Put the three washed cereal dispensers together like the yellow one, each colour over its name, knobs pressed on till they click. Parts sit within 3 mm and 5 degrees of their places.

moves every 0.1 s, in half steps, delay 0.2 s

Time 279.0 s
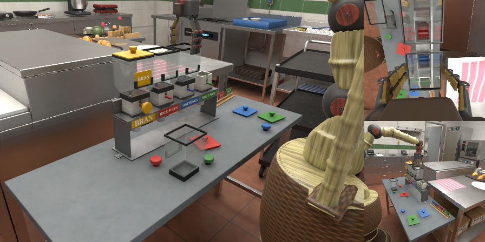C526 R502556528498600500426499568100e578470456

R503484500
R503468500
R504452499
R504434496
R504426487500500500508
R503430466
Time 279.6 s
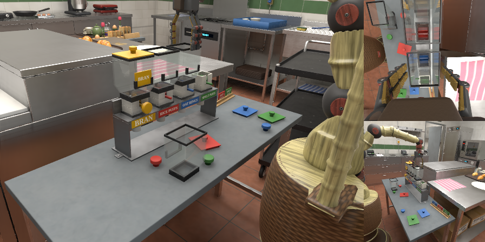C526 R502549528498600500426499568100e579469455

R504444443
R506464417
R506482400499498499500
R506498391
R505510393499498499500
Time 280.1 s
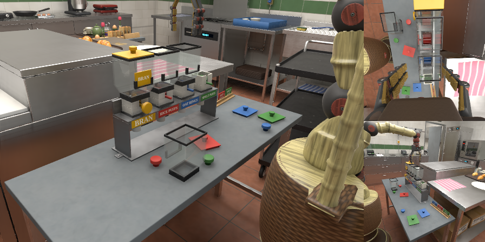C526 R503536515498600501426498568100e585464445

R506528400
R506546408
R506568417
R504580424
R504586427500498500500
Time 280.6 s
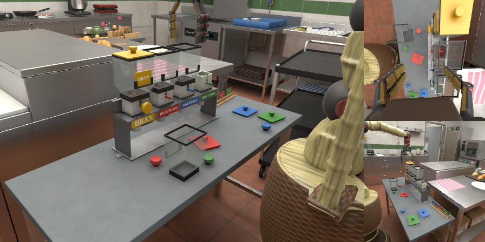C526 R503543489499600501426499567108e593462434

R505584428
R507586427
R507586427497498500500
R505586428
R505584428
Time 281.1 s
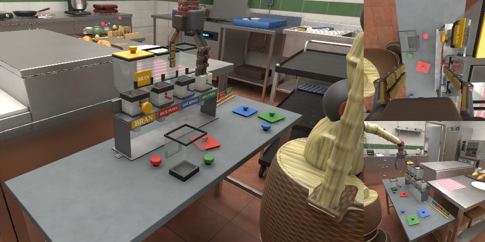C526 R504566471499600501425499566108e594463430

R505586428
R505584428
R504576435
R504566443500498500500
R503546460
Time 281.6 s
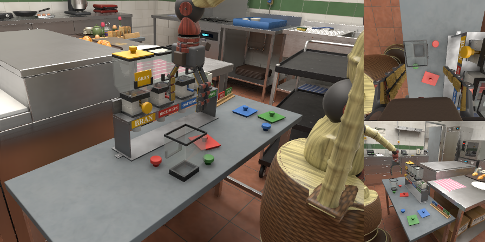C526 R504588452500600501425499566108e590466428

R503528475
R503510489
hold
hold
hold
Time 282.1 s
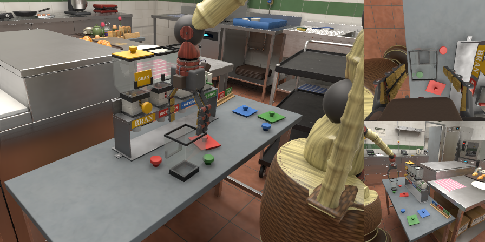C526 R504598445500600501424499565108e587467427

hold
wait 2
R503500500
R501506499
R501514499499500501500
R500518497
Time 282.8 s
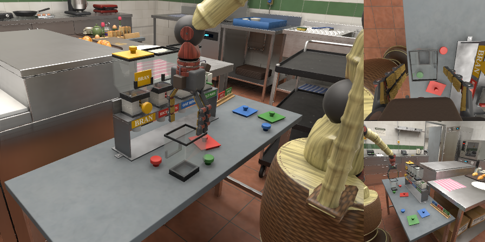C526 R504598445500600501424500565108e586467428

R501524499
R503526497
R504526499
R503522500
R503516500
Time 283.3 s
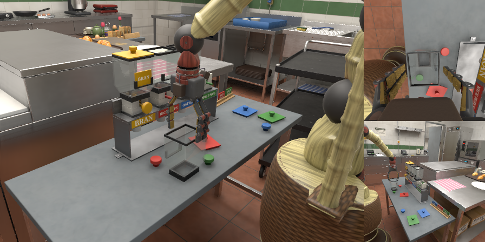C526 R504605444500600500424500565108e583469428

R501508499
hold
R503498500
R503496500500498500478
hold
R503496500500500500500
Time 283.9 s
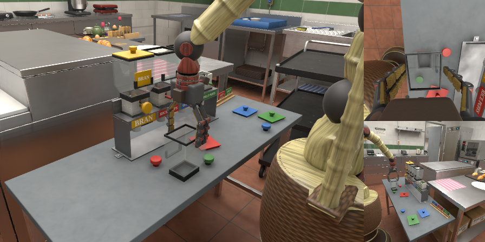C526 R504608444499600500424500565108e581470429

hold
hold
hold
hold
hold
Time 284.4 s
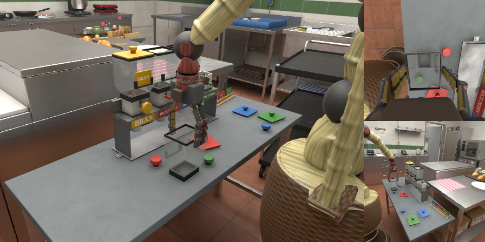C526 R504608444500600500424500565090e581470429

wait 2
R501490501
R503480503500502500500
R504462510500508500500
R507448518500516500500
R508432531500526500500
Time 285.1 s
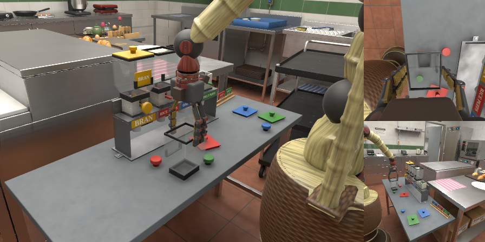C526 R504605445500600500425500566090e583469428

R508426540500532500500
R509420547500536500500
R511422548500538500500
R511420548503540500500
R512422550503542500500
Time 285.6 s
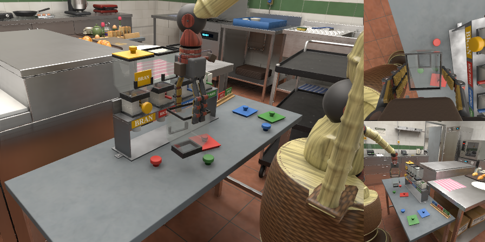C526 R506587455500600499446501584090e592465429

R512422550501540499500
R511422548500540500500
R509422550500540500500
R512422550501540499500
R512422550501540499500
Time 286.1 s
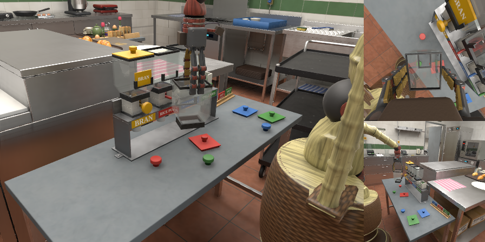C526 R508568467499600499479501598090e598462429

R512422550503540500500
R512422550501540501500
R512422550500540500500
R511422548500540500500
R511424548501540499500
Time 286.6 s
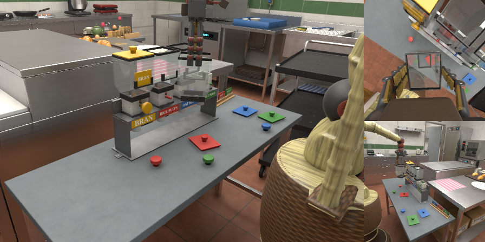C526 R511549480499600499514501599090e600461429

R512422550501540499500
R512422550501540499500
R512422550501540501500
R512422550501540501500
R513422548500540500500
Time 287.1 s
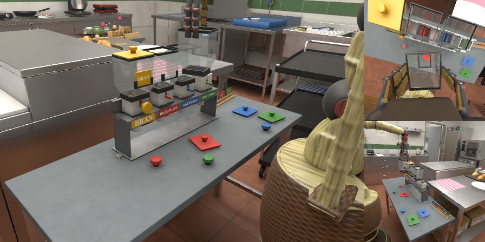C526 R513531492500600499548501588090e598460432

R512424550501540499500
R512426550501540499500
R512428553501540499500
R515440558500540500500
R516454565501540501500
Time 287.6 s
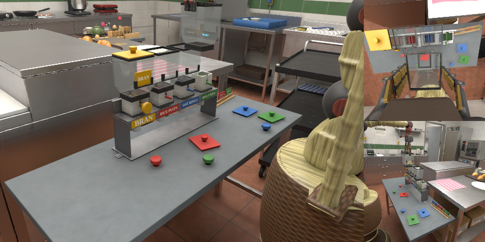C526 R515512505500600499576500565090e594460438

R519472574501540501500
R520484581501540499500
R520494587501540499500
R520498589501540499500
R521496588503540500500
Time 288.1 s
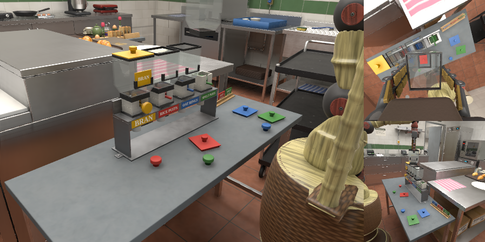C526 R519506524500600499594500535090e587463450

R521498585500540500500
R520502581500540500500
R517510575501540499500
R515524561501540499500
R511540543503540500500
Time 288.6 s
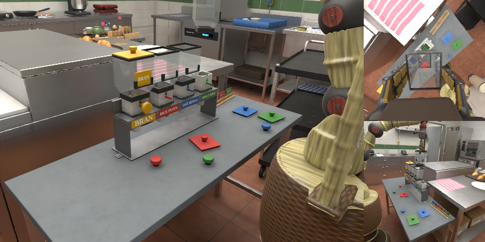C526 R523507545500600499600500500090e582470465

R508560520503540500500
R504574504501538499500
R501582496500538500500
R500588497500540500500
R501588499500540500500
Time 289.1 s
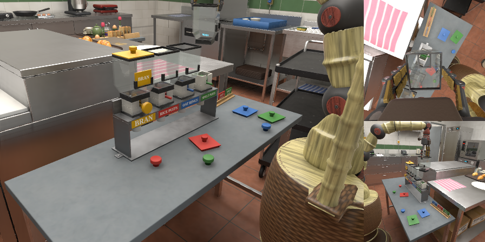C526 R524523551500600500594500466090e583471466

R503584497500540500500
R501574496501536501500
R501564496501530501500
R503544497500522500500
R503526497500514500500
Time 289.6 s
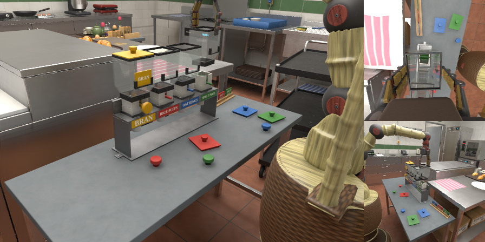C526 R524544551499600500578501437090e584471465

R501510499
R503500497500502500500
hold
hold
R501496499
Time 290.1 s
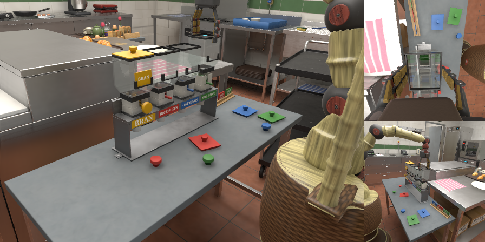C526 R524549551500600500573500432090e583471465

hold
hold
R500496497
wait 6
R504498499501500501500
R509500497501500504500
R513502496501500507500
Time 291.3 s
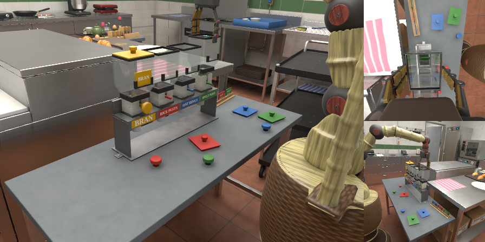C526 R524549551500600500573500432090e584471465

R517502495501500510500
R517504495504500510500
R514506495503500509500
R506504497
R500504500
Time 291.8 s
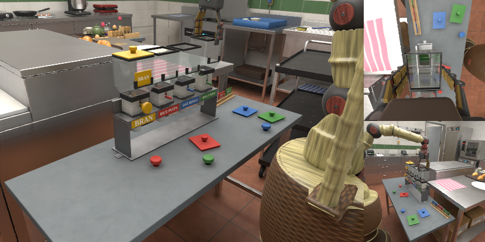C526 R527550551493600502573507432090e588469461

R494502500
R496502499500500497500
R494500497
R494500497500500494500
R493504498500500494500
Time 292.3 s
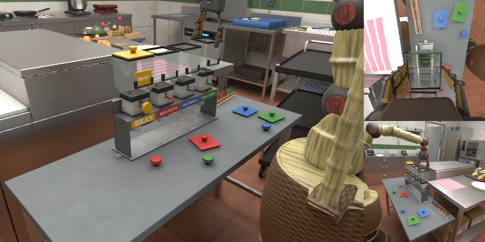C526 R526552551493600502573507432090e587470462

R493508498499500493500
R494510500500500494500
R497506500500500494500
R499502499
R499500499500500497500
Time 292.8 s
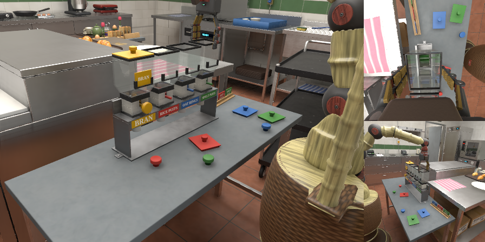C526 R524555551498600502573503432090e584471464

hold
R501498499
hold
hold
R501500499500500500510
